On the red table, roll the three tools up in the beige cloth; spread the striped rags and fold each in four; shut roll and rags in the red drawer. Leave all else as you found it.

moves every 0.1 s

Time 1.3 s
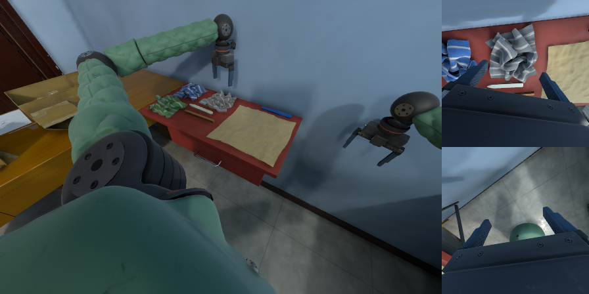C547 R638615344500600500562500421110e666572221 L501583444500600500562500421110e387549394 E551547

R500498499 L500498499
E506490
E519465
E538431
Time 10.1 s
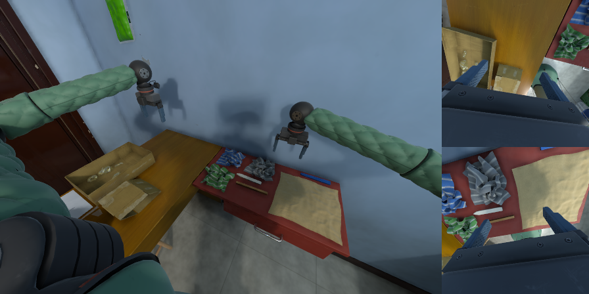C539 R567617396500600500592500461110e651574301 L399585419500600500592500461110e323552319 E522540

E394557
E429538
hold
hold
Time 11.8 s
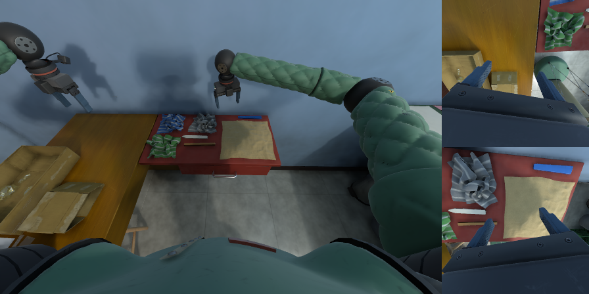C551 R510618415509599512595488528092e619569355 L362592374500600500594500467092e304546260 E500552

R517506500505487495500 L543515505501514500500e507493531
R517507501505487495496 L542514505501514500496
R517506501505486495500 L543513505500515499500
R517507501505486495496 L544515505500515499496
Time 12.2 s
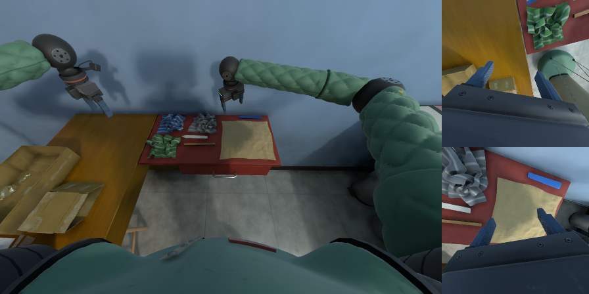C551 R516622415513597521587478545084e624567352 L379599376500600500586500448084e306544271 E500552

R517506501505486495500e508497496 L543515506500515500500
R517506501505486495496e508495496 L543515506500514500496
R517505501505487495500 L544515505500514500500
R516506501505487495496 L543514505500514500496e514496538
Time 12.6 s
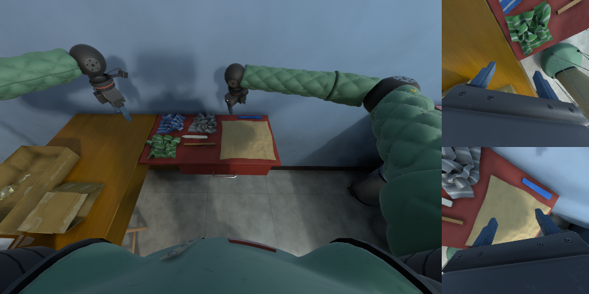C551 R523625416515594531575469559076e629565349 L397606379500600500573500432076e310543284 E500552

R516507501505487495500 L542514505500515500500e516497539
R517507501506486495496 L543514506500515500496e518498541
R516505501505486495500 L544514506500515500500e519500541
R517506501505486495496 L544515506500515499496e521501541
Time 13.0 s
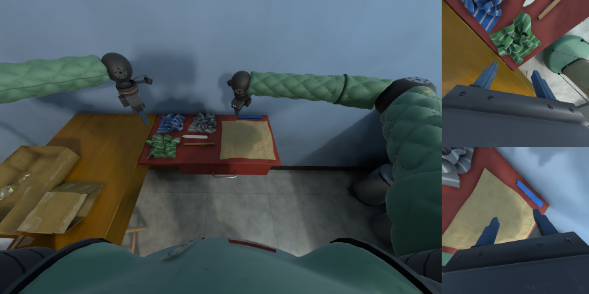C551 R529628417515590540559459570068e635563345 L414612381499600500556500417068e317541299 E500552

R515506500505486496500 L542515505500514499500
R516506501505486495496 L542515505500514500496
R515505501505487495500 L543514505501514500500
R516506501505487495496 L543514506501514500496
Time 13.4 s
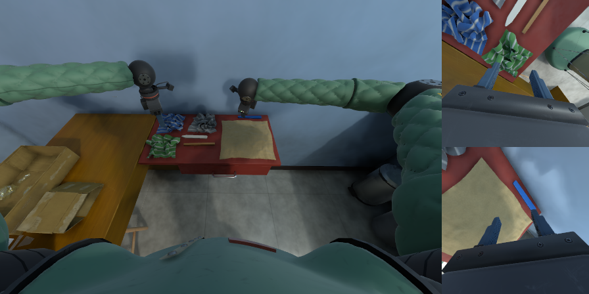C551 R535631417513586549541450576060e641563340 L431619384500600500539500408060e326543314 E500552

R516506500505487495500e513499490 L542515505500514500500e529505540
R516506501505486495496e513498489 L543515506500515500496e532503539
R515505501505486496500e511499490 L542514506500515500500
R516506501506486495496 L544515505500515500496
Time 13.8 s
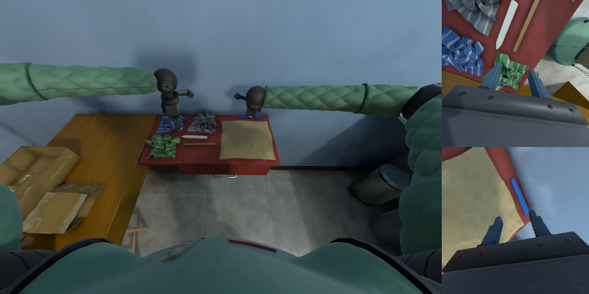C551 R541634418508581558522442579052e648562334 L449626386499600499518500402052e337545329 E500552

R515506500506487495500 L543514506501514499500
R514506500505487495500 L541514505501514499500
R511504500504489496500 L533512503500511500500
R509502500503492497500 L524508503500508500500e523505520
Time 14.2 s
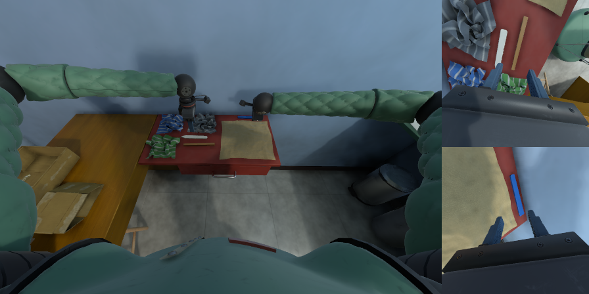C551 R546637418503577564504436577052e653562328 L464632388499600500500500400052e349548340 E500552

R504500499501496499500 L512503501500504500500
R500499499500498500497 L504500499500502500497
R499498499500500500497 L499498499501500500497
L498499499501500499497
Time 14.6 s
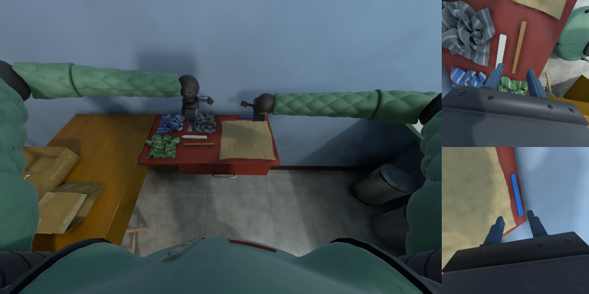C551 R547637418502577564502436577049e655562327 L466633389499600500498500400049e352548343 E500552

L499499499
R499499499
hold
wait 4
R499497499 L498497498
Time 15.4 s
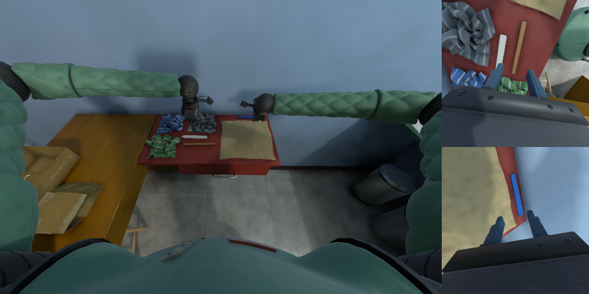C551 R547637418502577564502436577049e655562327 L466633389500600500497500400049e352548342 E500552

R498497498
hold
R499498499
hold
R500498499500500500504
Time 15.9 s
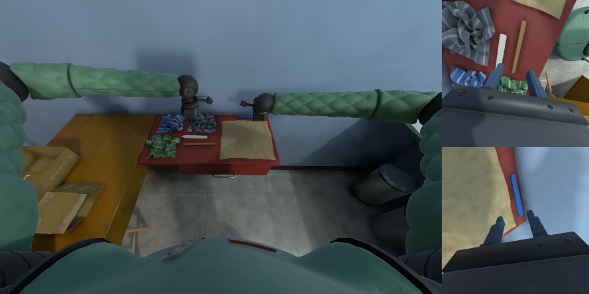C551 R546637418502577564502436577049e654562328 L466632388500600500497500400049e351548342 E500552

R501499501498500500500 L498501502
R502500505495500500509 L496505506
R503502510490500500500 L493510512
R505504513486500500505 L491516516500500500497
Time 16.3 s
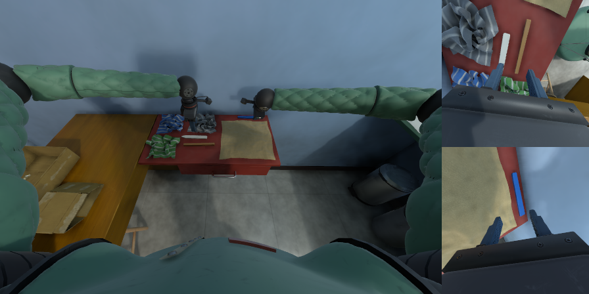C551 R548638421502583556502444583063e653561329 L464636392500600500497500400049e351549342 E500552

R505506514485500500500e485492515 L491520517500501500500
R505507514484500500505 L491521516
R505508514484500501500 L493522513
R505509513484500501504 L494523510e507513505
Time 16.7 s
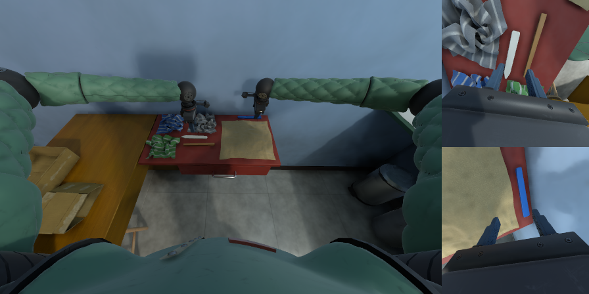C552 R550642427501593536503464593072e649558333 L461646398500600500496500400046e353554342 E500552

R505510513484500500500 L495525508e510513507
R503510513484499500500 L496526505500501500500
R503514513484500500500 L497530503500501500497
R502516513484500500500 L498529502
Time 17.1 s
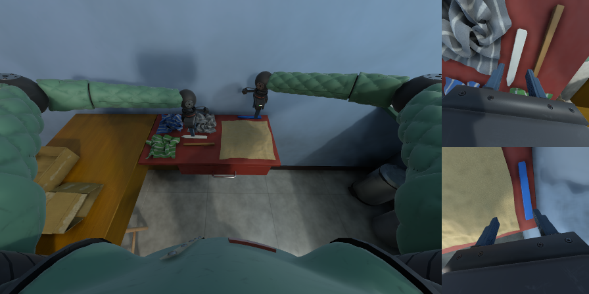C552 R552647433500599513502487599072e642559339 L459657401500600500495500400044e354559343 E500552

R502517510487500500500 L499528500
R502513507490500500500e476509516 L499522499
R501506503494500500500e482505512 L500512499
Re488507507
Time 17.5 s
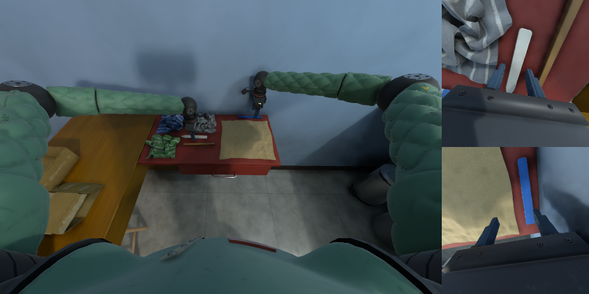C552 R552652436500600500502500600072e635561344 L459665401500600500495500400043e356564343 E500552

R500498499
hold
hold
hold
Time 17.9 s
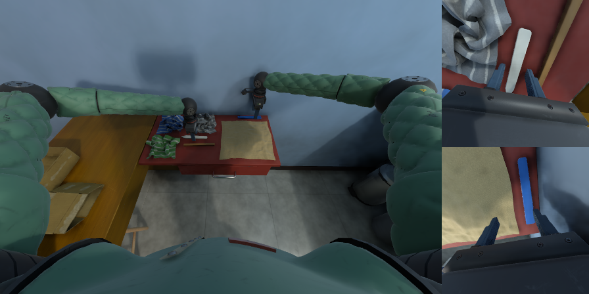C552 R552653436500600500502500600072e634563344 L459666401500600500496500400043e356564344 E500552

hold
L500498500
hold
hold
L500499499
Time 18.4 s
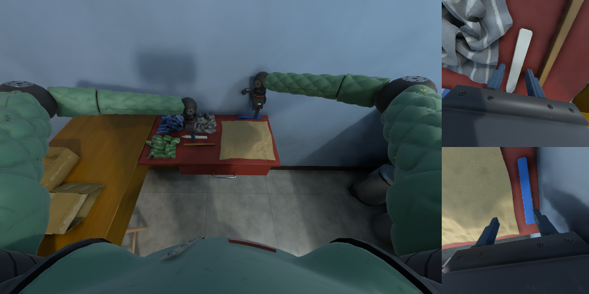C552 R552653436500600500502500600072e635563344 L459666401500600500496500400043e356564344 E500552

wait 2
L500500499
L500501499
L500502499
L500502499
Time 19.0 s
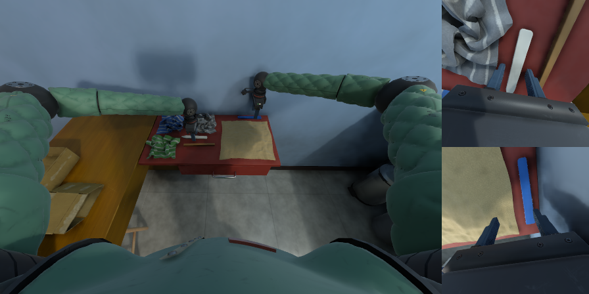C552 R552653436500600500502500600072e635563344 L459667401500600500496500400043e356565344 E500552

L500502499
L500502499
L500502499
L500502499
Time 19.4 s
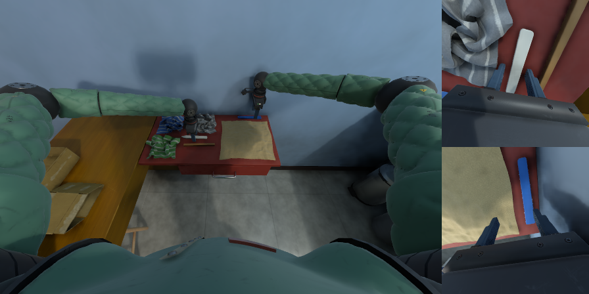C552 R552653436500600500502500600072e635563344 L459668401500600500496500400043e356566344 E500552

L500498499
hold
hold
hold
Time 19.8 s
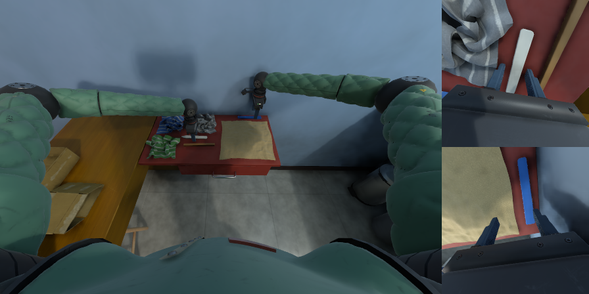C552 R552653436500600500502500600072e634563344 L459668401500600500496500400043e356566344 E500552

hold
hold
L499499499500500500469
hold
hold
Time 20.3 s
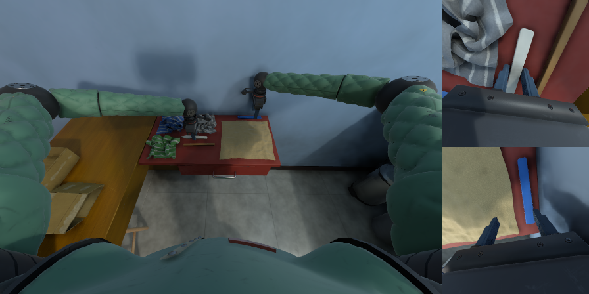C552 R552653436500600500502500600072e635563344 L459668401500600500496500400021e356566344 E500552

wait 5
L501499498
hold
hold
hold
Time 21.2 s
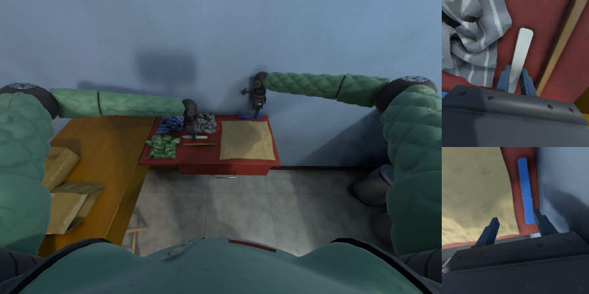C552 R552653436500600500502500600072e635563344 L459668401500600500496500400021e356566344 E500552

L501491498
L503483497
L510476495
L518475492500499500500
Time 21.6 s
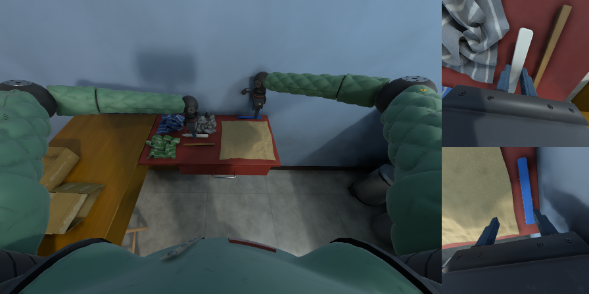C552 R552653436500600500502500600072e635563344 L462661400500600500496500400021e356564344 E500552

L528481489
L535490488e526501518
L538496489e530502520
L539497490
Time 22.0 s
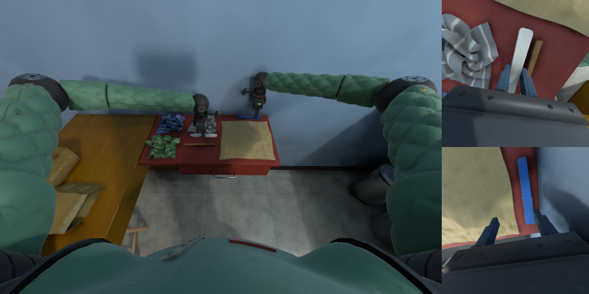C552 R552653436500600500502500600072e634563344 L476658395500600500496500400021e364562350 E500552

L539497489
L538497489500499500500
L537497489
L538498490e533507516
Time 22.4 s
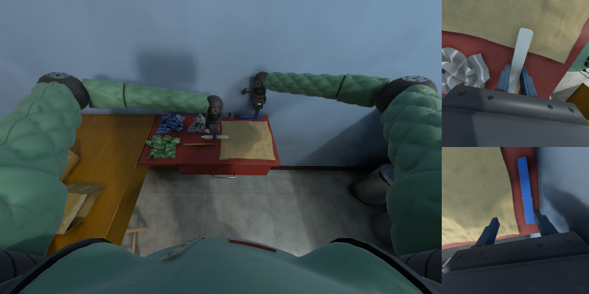C552 R552653436500600500502500600072e634563344 L492657391499600500497500400021e375564356 E500552

L537498490e535504516
L537498490
L538498490
L539498490
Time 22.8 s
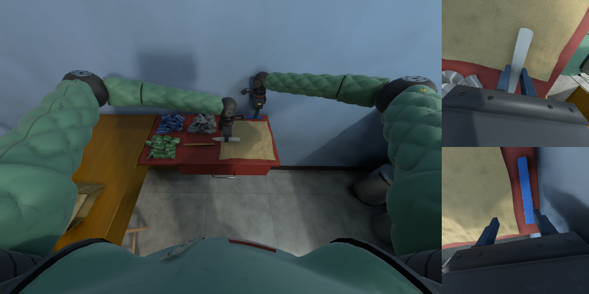C552 R552653436500600500502500600072e634563344 L508657387500600500497500400021e388565361 E500552

L538498490
L537500489e537507511
L536502489
L536504489
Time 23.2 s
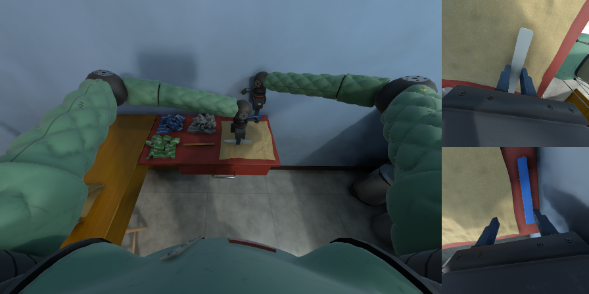C552 R552653436500600500502500600072e634563344 L524658383500600500497500400021e402567366 E500552

L536508489
L532513491
L520516494
L508516498501499499500e513513500
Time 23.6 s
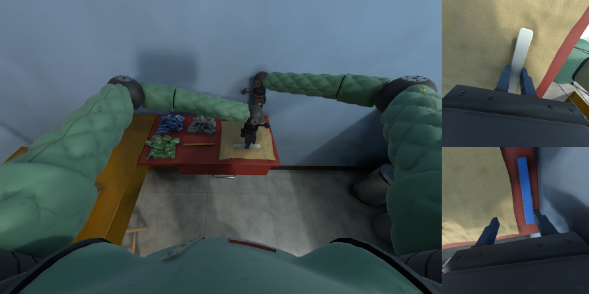C552 R552653436499600500502500600072e633563344 L535664380499600500497500400021e414572367 E500552

L501510499
L499503499
hold
hold
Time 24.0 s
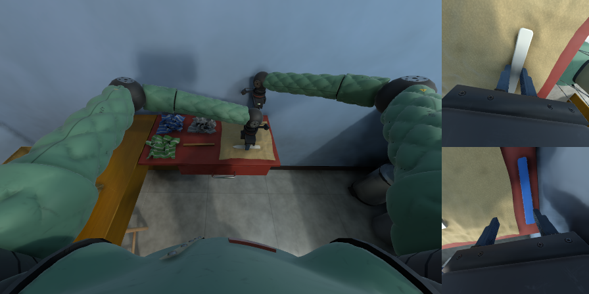C552 R552653436500600500502500600072e634563344 L535666380500600500498500400021e415574367 E500552

hold
L500499499
L499500499
L499501499
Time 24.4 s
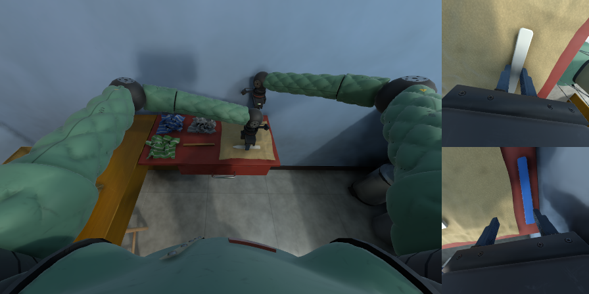C552 R552653436500600500502500600072e634563344 L535667380500600500498500400021e415574367 E500552

L499502499
hold
L499501499
L499501499
L499502499
L499498499
